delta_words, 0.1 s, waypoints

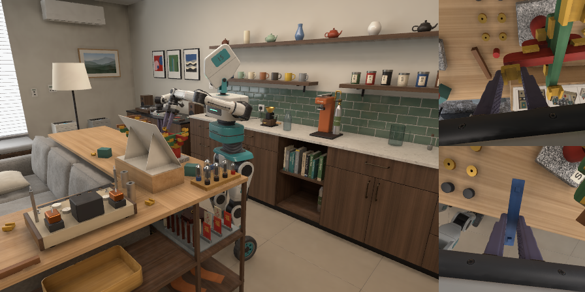R -459 519 2129, 0 100 0, -79 0 62, 19. L -380 431 1925, -25 91 -32, 79 0 -61, 33. Base. Camera 661, 0 28 96, 100 0 0

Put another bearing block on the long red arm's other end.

R right 1 cw 1 close 11 L down 6 near 1 cw 1 close 12 B500500500
